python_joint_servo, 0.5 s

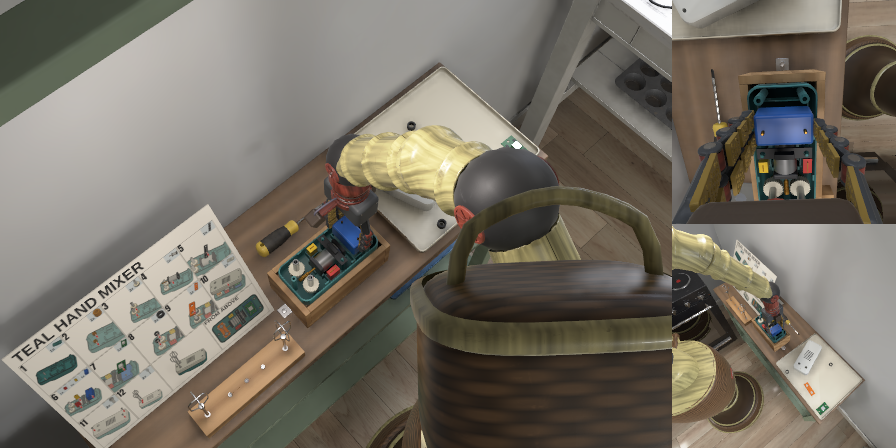R joints -16 4 39 101 0 35 84, 494 133 147, 1 0 -100, -93 -37 -1, 65. Torso joints 312. Base. Camera -38 339 1439, 39 -13 -91, -33 -94 -1
arm.servo_j([-0.277, 0.075, 0.688, 1.758, -0.003, 0.608, 1.467])
arm.gripper.move(0.065)
torso.move(0.312)
base.move(0.000, 0.000, 0.000)

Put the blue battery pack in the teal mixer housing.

arm.servo_j([-0.273, 0.076, 0.687, 1.757, -0.003, 0.609, 1.463])
arm.gripper.move(0.058)
